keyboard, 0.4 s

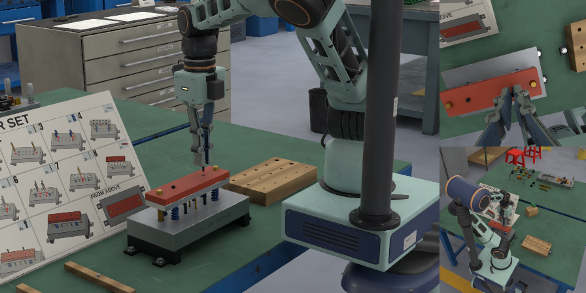R -43 498 1439, 1 100 0, 63 0 77, 7. Base. Camera 1484, 0 32 95, 100 1 0

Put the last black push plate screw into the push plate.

> f10 x7
